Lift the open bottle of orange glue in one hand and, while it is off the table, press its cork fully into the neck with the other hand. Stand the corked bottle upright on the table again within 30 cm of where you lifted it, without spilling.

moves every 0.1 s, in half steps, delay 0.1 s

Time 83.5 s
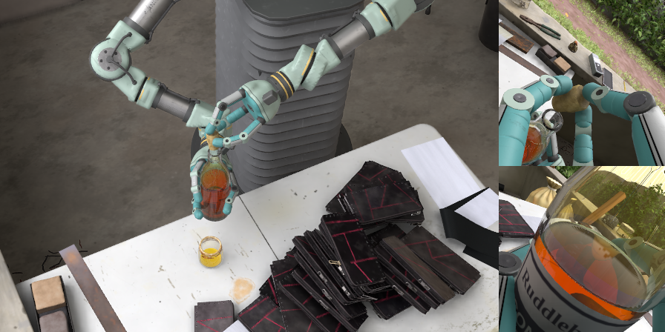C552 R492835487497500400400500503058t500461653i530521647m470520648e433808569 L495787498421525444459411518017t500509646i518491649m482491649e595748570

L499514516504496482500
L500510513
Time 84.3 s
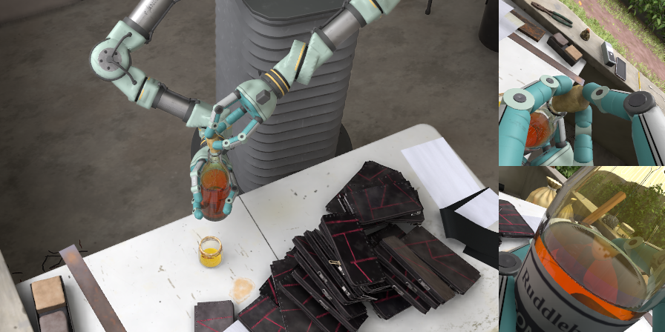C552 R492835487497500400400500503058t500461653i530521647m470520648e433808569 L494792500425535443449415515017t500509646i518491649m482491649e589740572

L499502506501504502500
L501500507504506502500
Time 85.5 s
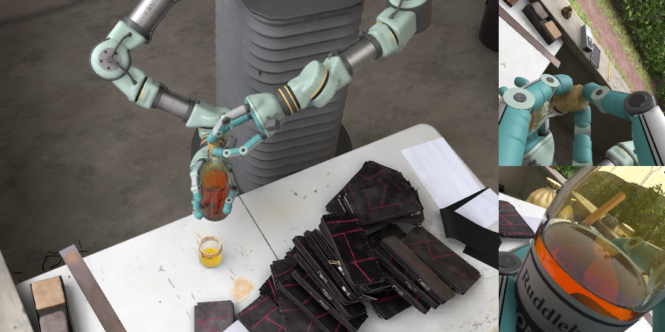C552 R492835487497499400400500503058t500461653i530521647m470520648e433808569 L496795498413534464465406494017t500509646i519492649m482491649e597763569

L502498503502508503500
hold
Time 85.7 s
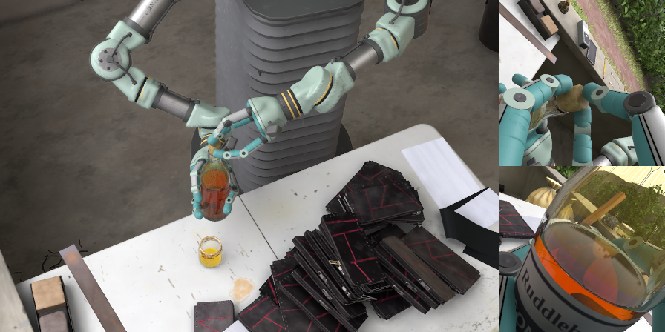C552 R492835487497500400400500503058t500461653i530521647m470520648e433808569 L496795498412534468467406492017t500509646i519491649m482491649e596766569

L502496506
hold
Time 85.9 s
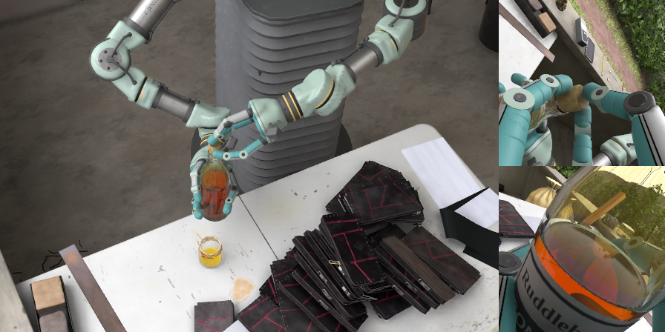C552 R492835487497500400400500503058t500461653i530521647m470520648e433808569 L496795498411533469467406492017t500509646i519491649m482491649e596767569

hold
L502502503t500498499i489504495m509504496
R501494502504500499500 L502506503500504500500t500491495i480510489m518509490
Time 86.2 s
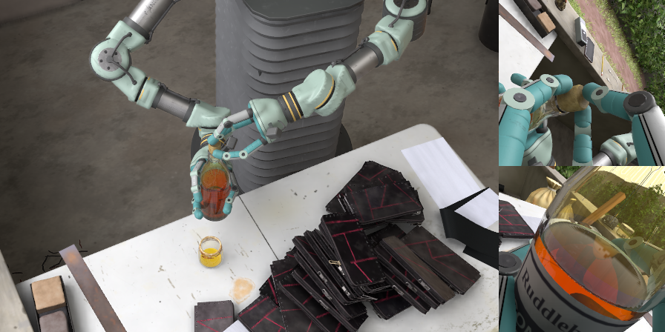C552 R492835487497500400400500503058t500461653i530521647m470520648e433808569 L496795498411533469468406492017t500509646i519491649m482491649e596767569

L502508503500510500500t500484491i471514483m527514484
L502506503500514500500t500482489i469515481m530515481
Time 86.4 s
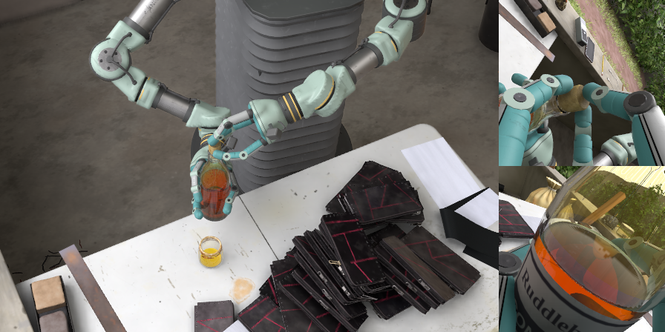C552 R492835487497500400400500503058t500461653i530521647m470520648e433808569 L496796498411533470467406493016t500509646i518492649m482492648e595768569

R500492503502500499500 L502506503500518500500t500482489i469513481m529514482
L504508505499518498500m529513482
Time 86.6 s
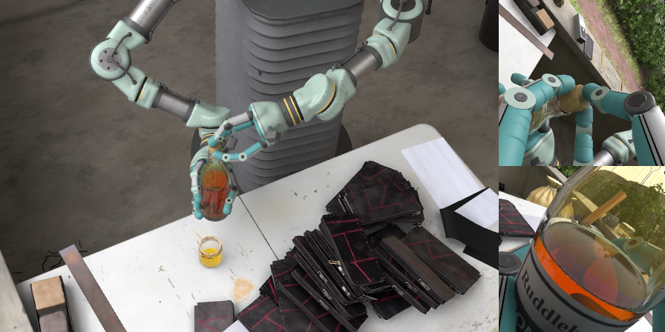C552 R492835487497500400400500503058t500461653i530520647m470520648e433807569 L496796497410533473467406494014t500509646i518494648m483493648e593770569

L504514505m529512482
L505518506
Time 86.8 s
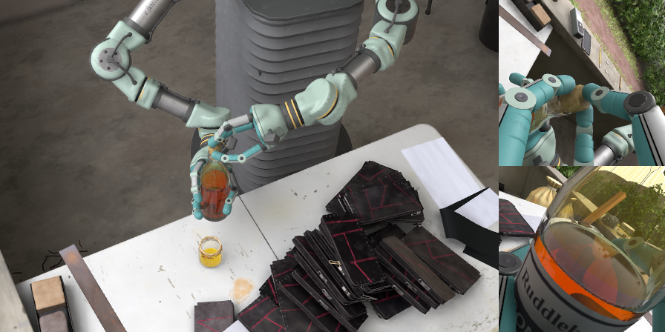C552 R492836487497500400400500503058t500461653i530520647m470520648e433808569 L496797497408533478467406495014t500509646i517494648m483494648e590771569

L505518506
hold
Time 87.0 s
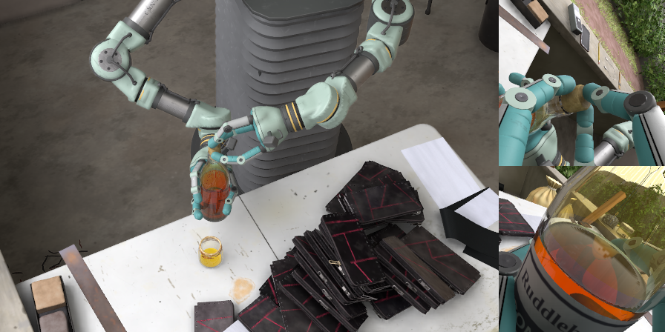C552 R491836487497500400400499503058t500461653i529521647m469520648e433808569 L496798497408533480467406496014t500509646i517494648m482494648e589772569

Li471511483m530510483
hold
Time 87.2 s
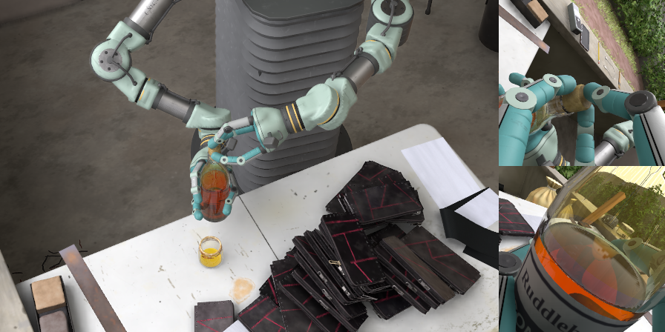C552 R492836487497499400400499503058t500461653i529521647m469519648e433808569 L496798497408533480467406497015t500510646i517495648m482495648e588772569

hold
L503504508t500482490i474509485m527507485
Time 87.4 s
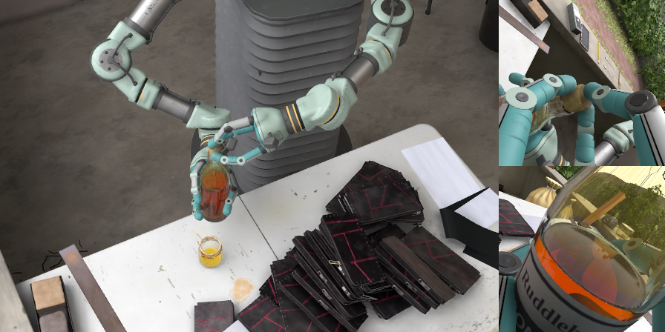C552 R492836487497499400400499503058t500461653i528521647m469519648e433808569 L496798497408533480467405497015t500510646i517495648m482495648e588772569

L502496506t500484491i476508487m525506487
L502490506500496497500t500485492i477507488m524505488
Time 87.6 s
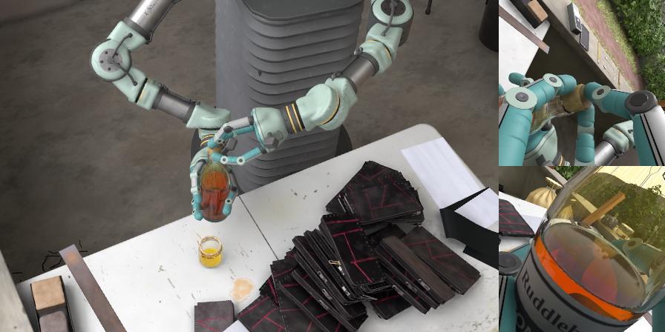C552 R492836487497499400400499503058t500461653i528521647m469519648e433808569 L496798497408532480468405497015t500510646i517495648m482495648e589772569

L502484506500494497500t500486493i478507489m523504489
L503484508500492497500t500487493i479506490m522504490
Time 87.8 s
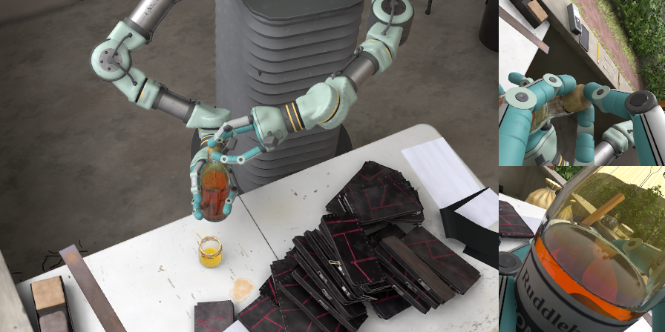C552 R492835487497499400400500503058t500461653i528521647m469519648e433808569 L496797497408533480467406496015t500510646i517495648m482495648e589772569

L503484508500492500500
L503488508500494500500t500489494m521506490
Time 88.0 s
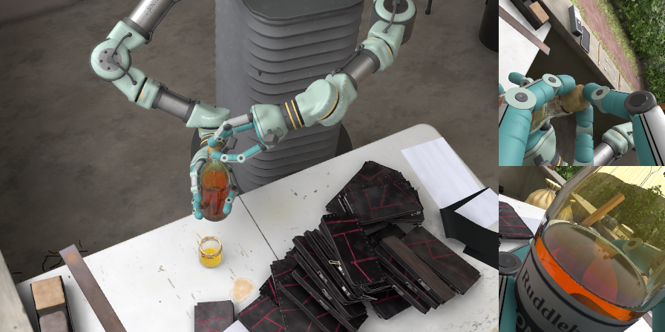C552 R492835487497499400400500503058t500461653i529521647m469520648e433808569 L496796497408533478467406495015t500509646i518493648m483493648e590770569

hold
Li479509489
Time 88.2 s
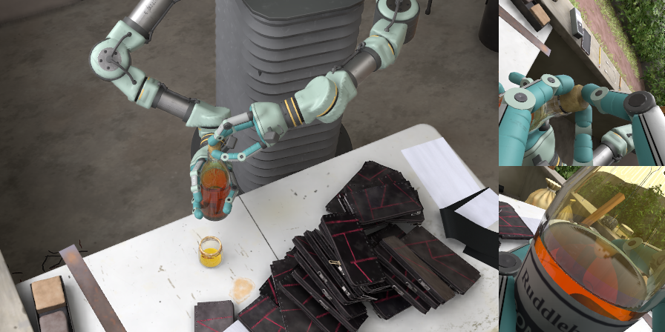C552 R492834487497499400400500503058t500461653i529520647m469520648e433807569 L496795497409533476467406495015t500508645i518492649m483492648e592770569

hold
hold
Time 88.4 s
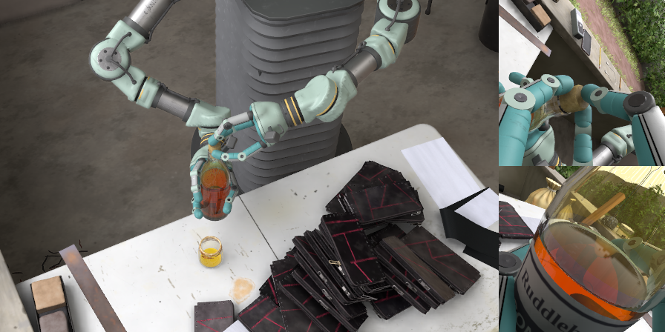C552 R492835487497500400400500503058t500461653i529520647m470520648e433807569 L496795497409534476467406494015t500508645i518492649m483492648e592769569

R502498503
Lt500496498i489505496m511504496
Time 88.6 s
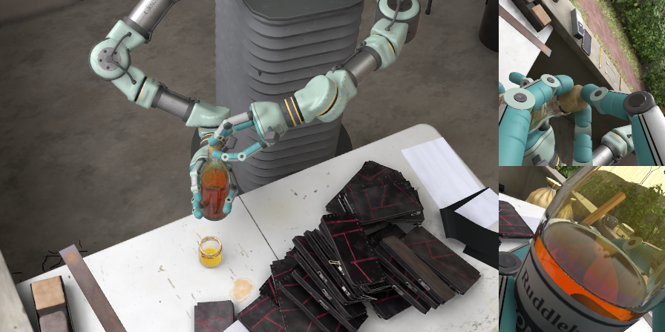C552 R492835487497500400400500503058t500461653i529520647m470520648e433807569 L496795497409534476467406494015t500508645i518492649m483492648e592769569

Lt500501500i500501500m500501500
Lt500502500i501500500m499500500
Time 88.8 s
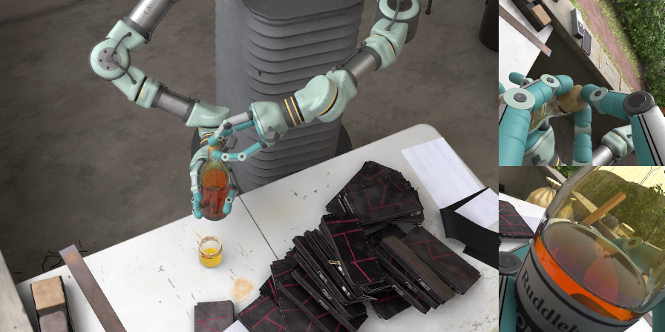C552 R492835487497500400400500503058t500461653i529520647m470520648e433807569 L496795497409534476467406494015t500508645i518492649m483491648e592769569

Lt500503500i502499499m498499499
Lt500505500i502499499m497499499
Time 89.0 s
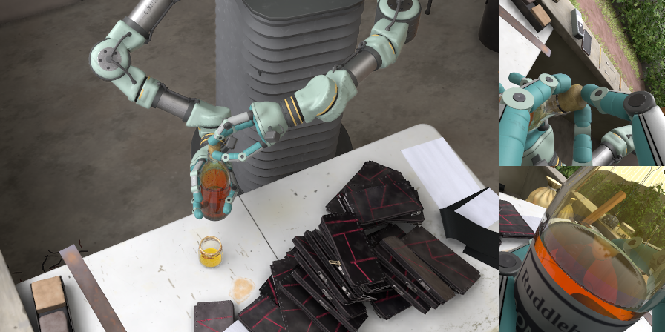C552 R492835487497500400400500503058t500461653i529520647m470520648e433807569 L496795497409534476467406494018t500508645i520490650m482491649e592769569

Lt500510501i504498498m494497499
Lt500519501i509493497m489493499
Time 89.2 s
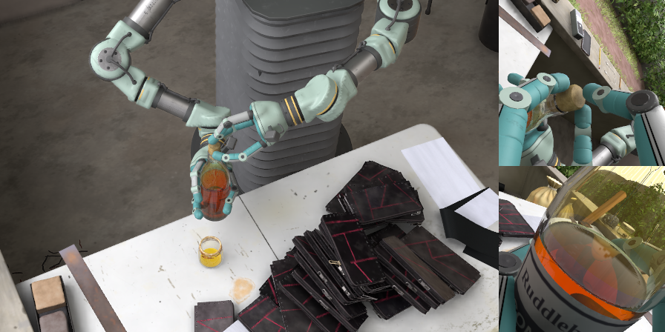C552 R492835487497500400400500503058t500461653i529520647m470520648e433807569 L496795497409533476467406494021t500510645i522490649m481490648e592769569

Lt500522501i512492497m487491499
Li508494499m492494499
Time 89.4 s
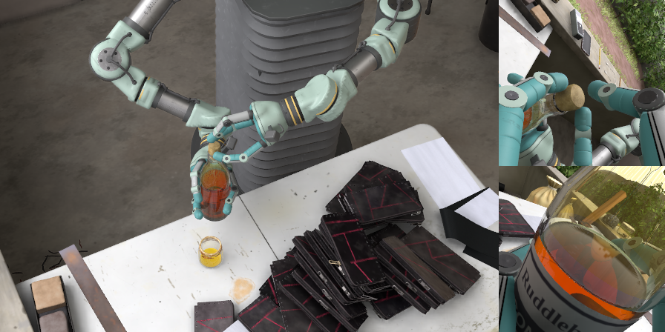C552 R492835487497500400400500503058t500461653i529520647m470520648e433807569 L496795498409533476467406494032t500519646i524488648m477488648e592769569

Li504497500
Lt500503500i500499500
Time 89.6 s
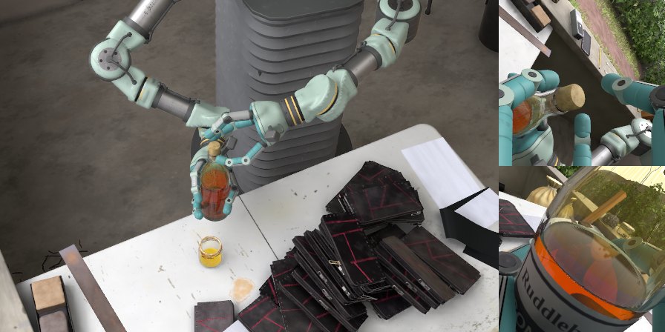C552 R492835487497500400400500503058t500461653i529520647m470520648e433807569 L496795498409534476467406494053t500532646i531483646m469483647e592769569

hold
Lt500501500
hold
L508496507
L519496511
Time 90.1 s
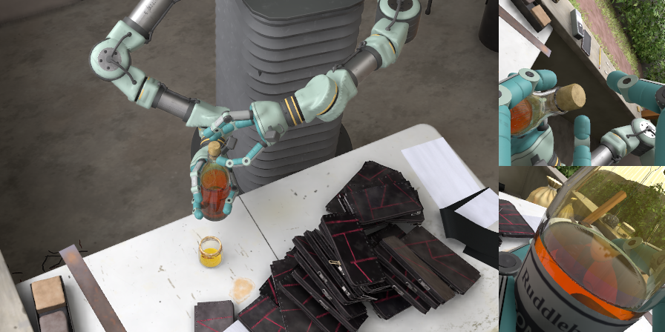C552 R492835487497500400400500503058t500461653i529520647m470520648e433807569 L496795497409534476467406494056t500536646i531482647m469482647e592769569

L539494515
L566492523
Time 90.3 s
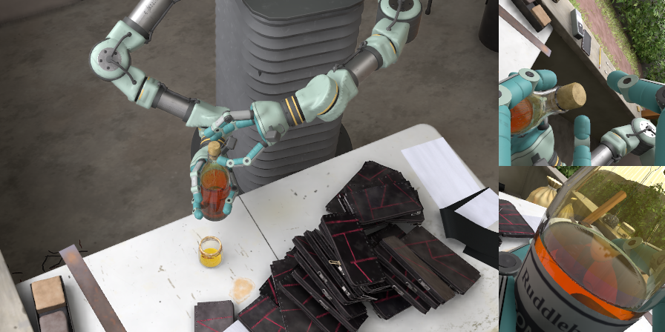C552 R492835487497500400400500503058t500461653i529520647m470520648e433807569 L497795498409534476467406494056t500536646i531482647m469482647e593769569

L586492527
L597492531
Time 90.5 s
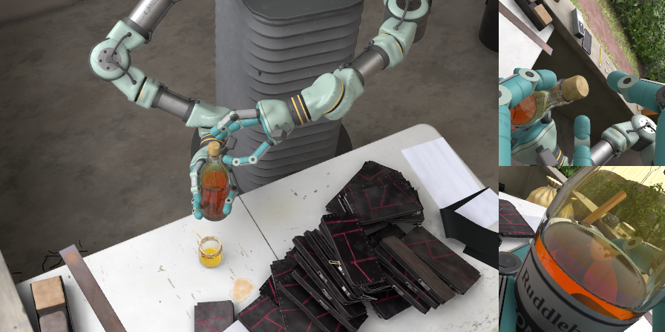C552 R492835487497500400400500503058t500461653i529520647m470520648e433807569 L501795499409534476467406494056t500536646i531482647m469482647e599769569

L586492529
L568492526
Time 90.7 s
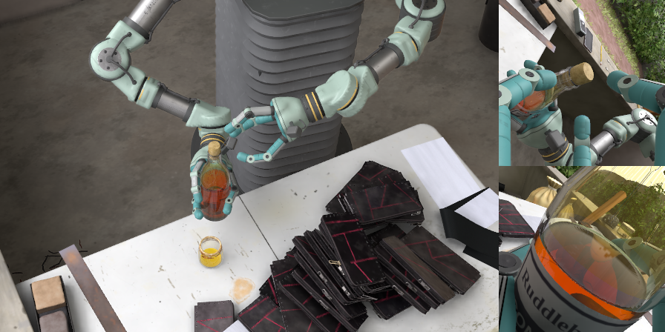C552 R492835487497500400400500503058t500461653i529520647m470520648e433807569 L508795501409534475467406494056t500536646i531482647m469482647e607768570

L542494518
L524496512
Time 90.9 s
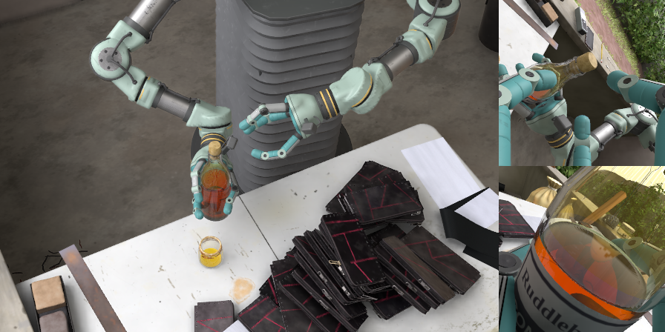C552 R492835487497500400400500503058t500461653i529520647m470520648e433807569 L515794503409533475467406495056t500536646i531482647m469482647e614768571

L511496507
hold
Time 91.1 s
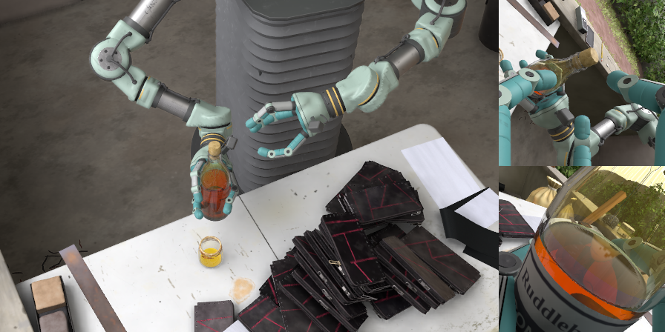C552 R492835487497500400400500503058t500461653i529520647m470520648e433807569 L517794503409533476467406495056t500536646i531482647m469482647e617768572

hold
hold
L501496504
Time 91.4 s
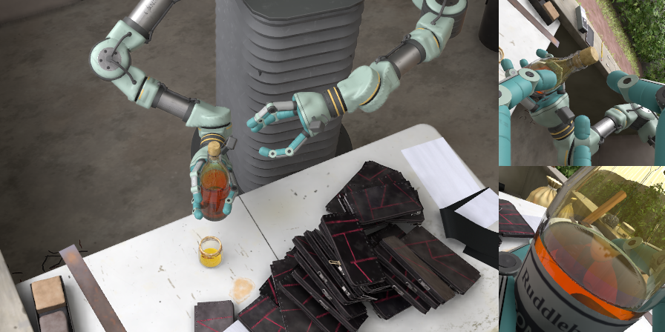C552 R492835487497500400400500503058t500461653i529520647m470520648e433807569 L518794504409534476467406494056t500536646i531482647m469482647e617768572

R501500504
R500512503
R500530503
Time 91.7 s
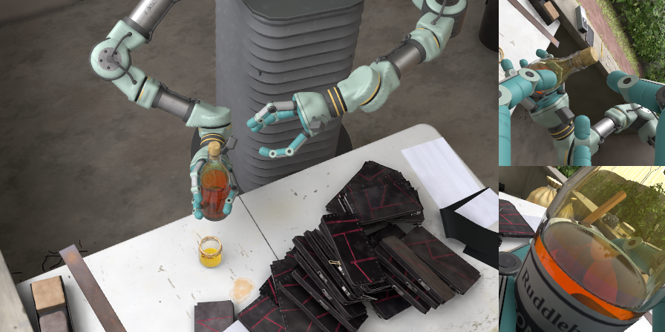C552 R492836487497500400400500503058t500461653i529520647m470520648e433807569 L518794504409534476467406494056t500536646i531482647m469482647e617768572

R500548503
R500554503
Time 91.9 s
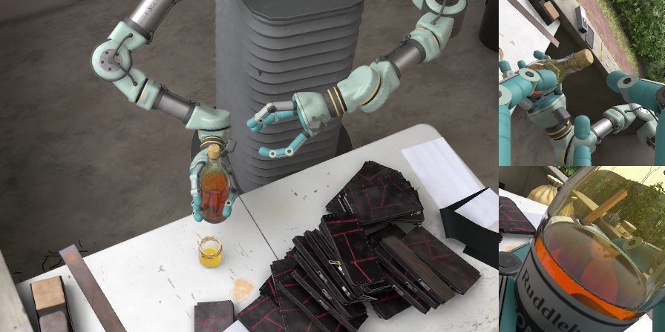C552 R492839487497500400400500503058t500461653i529520647m470520648e434808570 L518794504409534476467406494056t500536646i531482647m469482647e617768572

R500550503
R500538503
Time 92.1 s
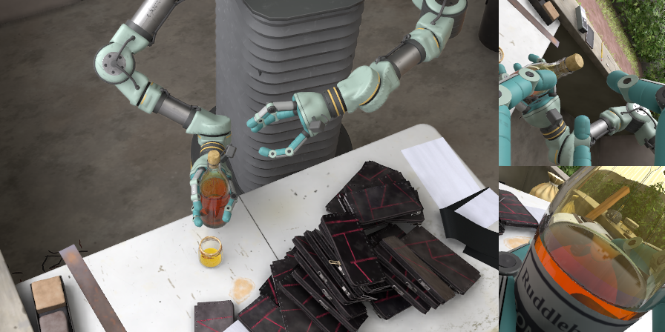C552 R491844487497500400400500503058t500461653i529520647m470520648e435811570 L518794503409534476467406494056t500536646i531482647m469482647e617768572

R500526503
R501514504
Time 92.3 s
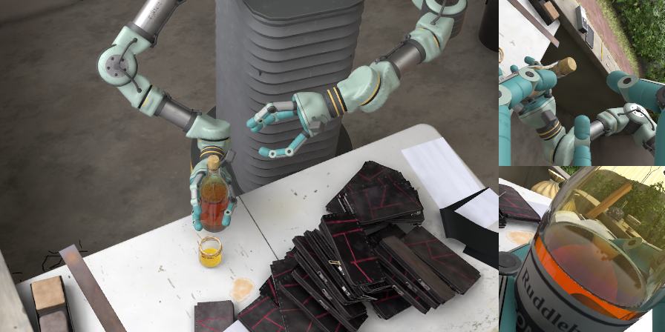C552 R491847486497500400400500503058t500461653i529520647m470520648e436813570 L518794503409534476467406494056t500536646i531482647m469482647e617768572

hold
hold
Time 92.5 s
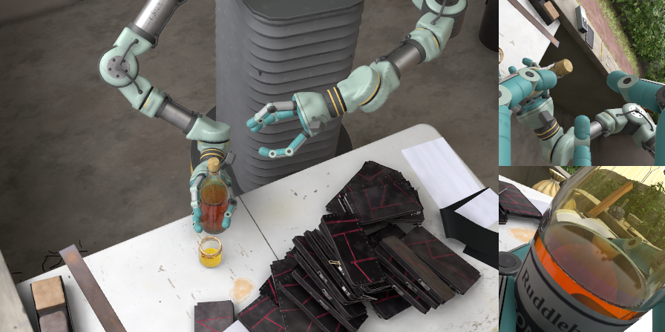C552 R491849487497500400400500503058t500461653i529520647m470520648e437814571 L517794504409534476467406494056t500536646i531482647m469482647e617768572

R500498503
hold
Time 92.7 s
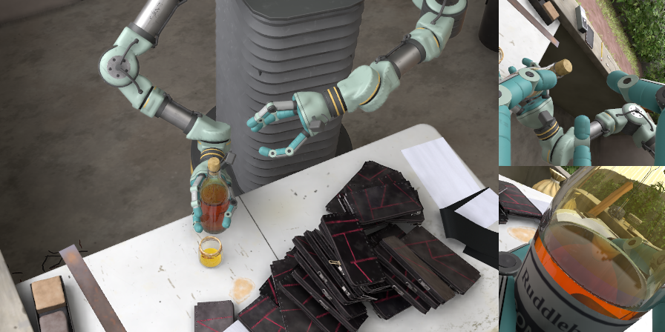C552 R491849487497500400400500503058t500461653i529520647m470520648e437814571 L518794504409534476467406495056t500536646i531482647m469482647e617768572

hold
R500500503498500501500t500515499i494493499m507492499
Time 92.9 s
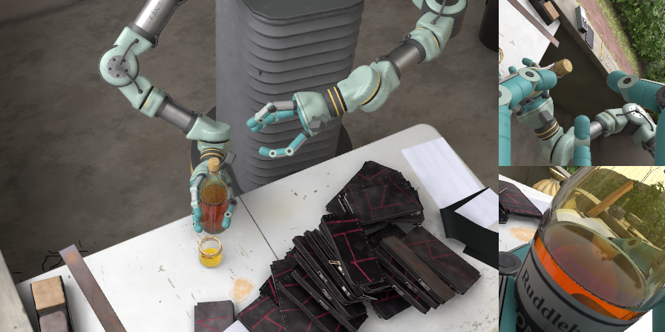C552 R491849487497501400400500503058t500461653i529520647m470520648e437814571 L518794504409534476467406494056t500536646i531482647m469482647e617768572

Rt500505500i498497500m502497500
Rt500499500i501500500m499500500
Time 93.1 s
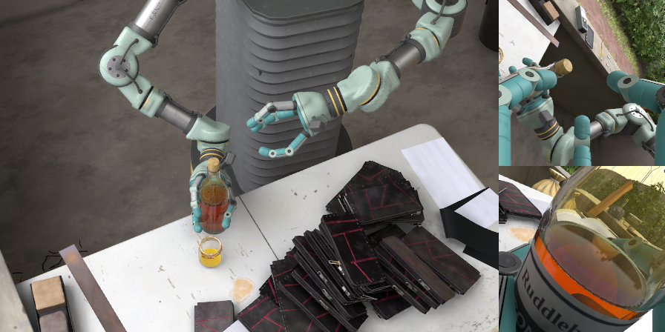C552 R491849487497500400400500503059t500460653i530521647m470520648e437814571 L518794504409534476467406494056t500536646i531482647m469482647e617768572

Rt500498499i501500500m498501500
Rt500498499i502500500m497501500
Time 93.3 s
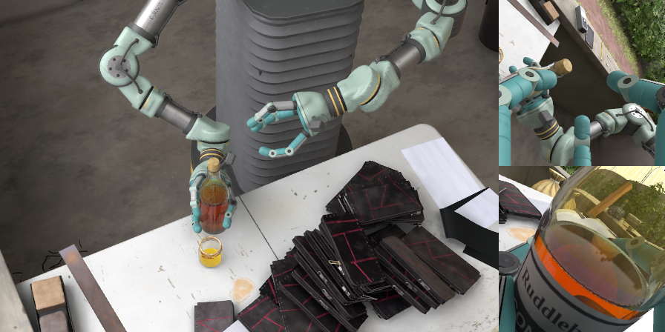C552 R491849487497500400400500503063t500457653i531522647m469522648e437814571 L518794504409534476467406494056t500536646i531482647m469482647e617768572

Rt500498499i503501500m496501500
Rt500493495i510503499m489503499
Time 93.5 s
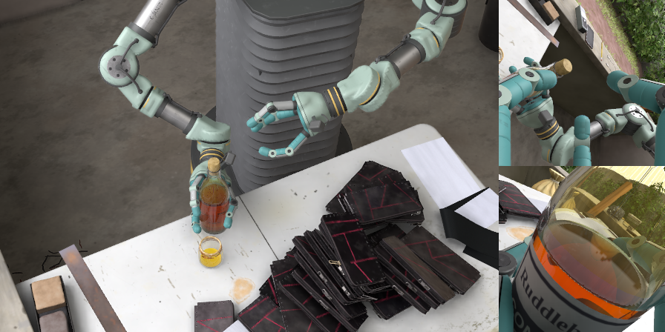C552 R491849487497500400400500503066t500456652i532522647m468522648e437814571 L518794504409534476467406494056t500536646i531482647m469482647e617768572

Rt500489493i519508499m481507498
R502498503t500485493i526511498m476511498
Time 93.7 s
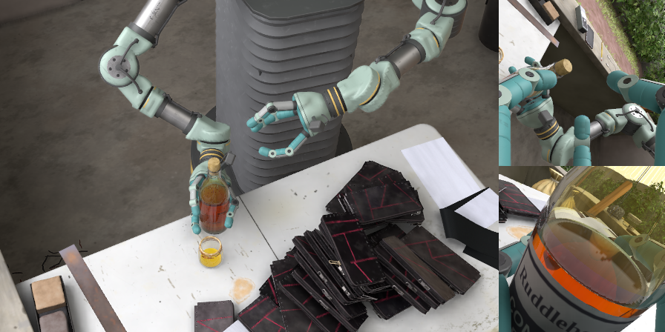C552 R491849487497500400400500503074t500453650i537524647m462524647e437814571 L518794504409534476467406494056t500536646i531482647m469482647e617768572

Rt500484497i524512499m477512499
Rt500485500i519510500m482510500
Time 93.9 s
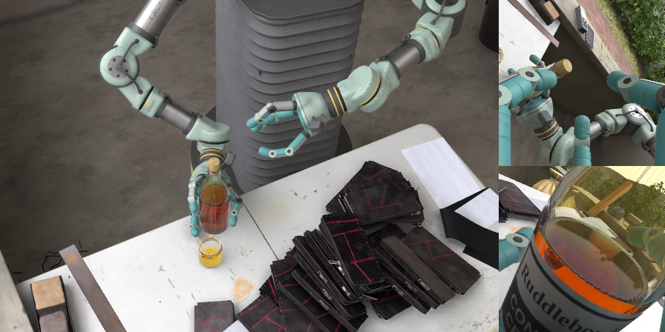C552 R491849487497500400400500503103t500443646i553531647m448530647e437814571 L517794504409534476467406494056t500536646i531482647m469482647e617768572

Ri508505500m491505500
Rt500496501i501500500m499501500
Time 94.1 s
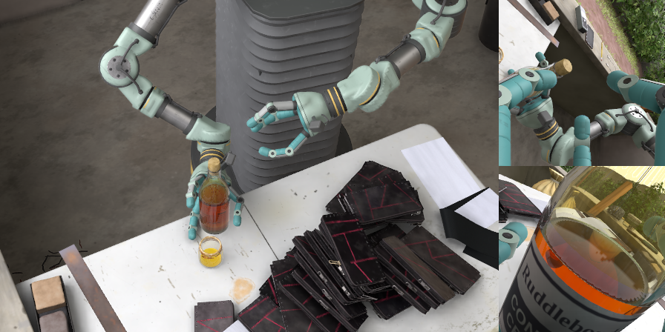C552 R491849487497500400400500503126t500434646i565537646m437536647e437814571 L518794504409534476467406494056t500536646i531482647m469482647e617768572

Ri495497500
Ri494497500
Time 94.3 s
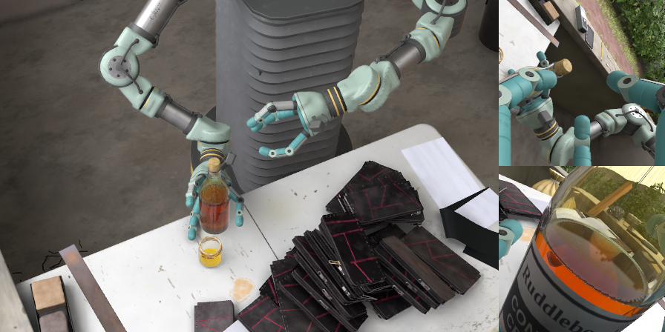C552 R491849487497500400400500503127t500431647i564537647m437537647e437814571 L518794504409534476467406494056t500536646i531482647m469482647e617768572

hold
hold
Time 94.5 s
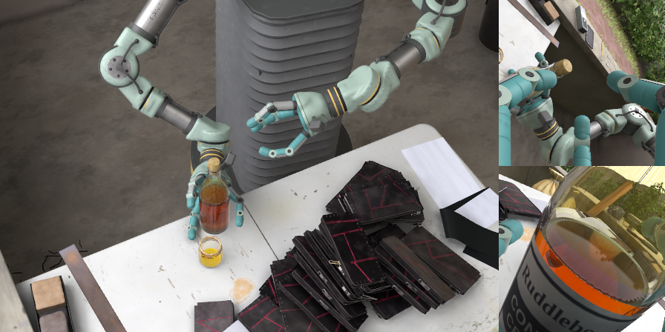C552 R491849487497500400400500503124t500432647i561535647m438536647e437814571 L518794504409534476467406494056t500536646i531482647m469482647e617768572

Ri499499500m499500499
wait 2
R501496504m498500500
R497496515
R493494531
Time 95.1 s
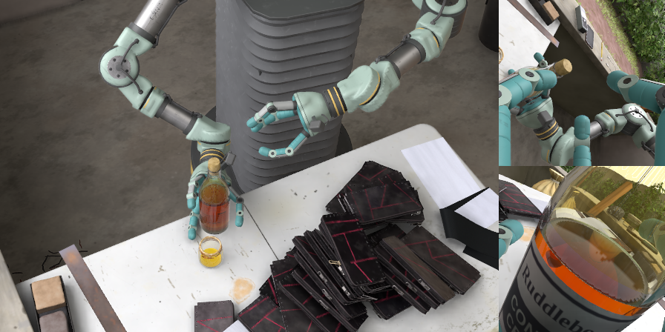C552 R491849487497500400400500503122t500432647i559534647m438536646e437814571 L518794504409534476467406494056t500536646i531482647m469482647e617768572

R493492553m498500500e480500513
R495490575e475502520
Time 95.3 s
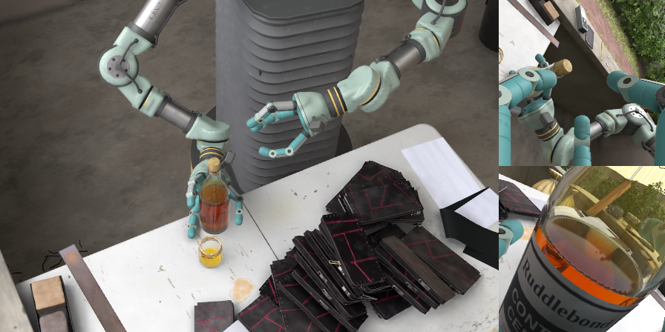C552 R491849488497500400400499503123t500432647i559534647m437536647e436814572 L518794504409534476467406494056t500536646i531482647m469482647e617768572

R498490595m501500500
R501486608m504499500
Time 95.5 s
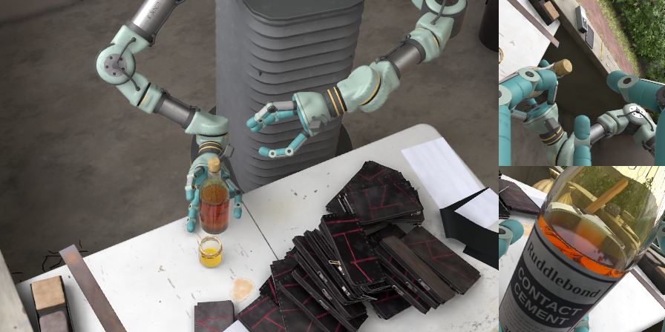C552 R490849494497500400400500503123t500432647i559534647m436536647e434814573 L517794504409534476467406494056t500536646i531482647m469482647e617768572

R503480622m505498500
R504472629
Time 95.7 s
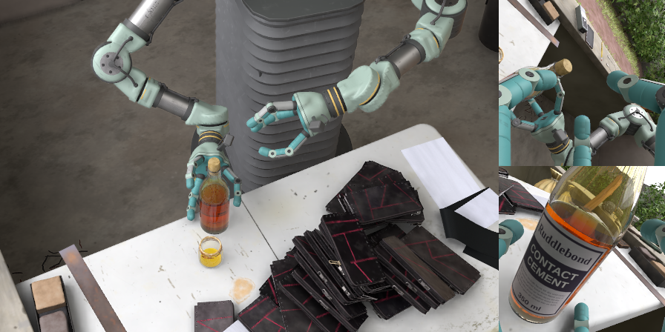C552 R490848502497500400400500503123t500432647i559534647m437536647e431815576 L517794504409534476467406494056t500536646i531482647m469482647e617768572

R502468627
R502468617
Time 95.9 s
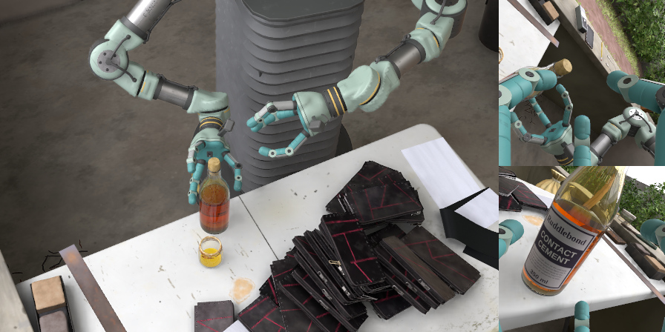C552 R490846512497500400400499503120t500432647i559534647m440534647e429816580 L518794504409534476467406494056t500536646i531482647m469482647e617768572

R503472592
R503480566
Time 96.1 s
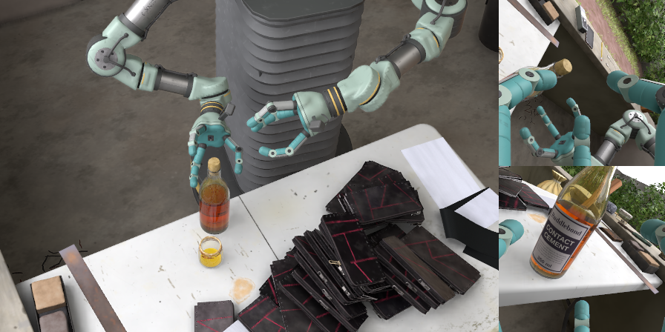C552 R490844522498500400400500502120t500432647i559534647m441534647e427818585 L518794504409534476467406494056t500536646i531482647m469482647e617768572

R502486539
Re501502502
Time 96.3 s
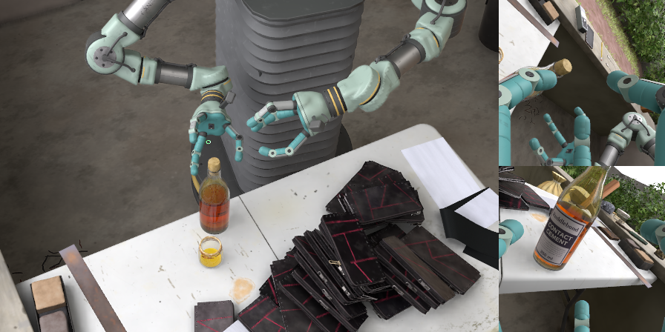C552 R490842528497500400400500503120t500432647i559534647m441534647e426819588 L518794504409534476467406494056t500536646i531482647m469482647e617768572

hold
hold
